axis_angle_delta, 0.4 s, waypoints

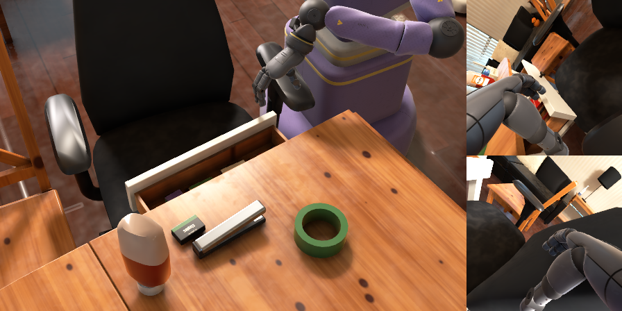R 522 5 194, 0 0 -100, 100 0 0, 83, tips 17 -11 104, 26 92 107, 7 92 107. L 501 396 124, -1 21 -98, -100 -3 1, 83, tips 17 11 104, 26 -92 107, 7 -92 107. Camera 1086 1356 1191, -28 -59 -76, -90 44 -1

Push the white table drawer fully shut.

right position: 0.0 0.0 -0.1; rotation: 0.97 0.01 0.23 0.1
left position: 13.9 -3.3 -2.6; rotation: 0.99 0.04 0.10 19.0
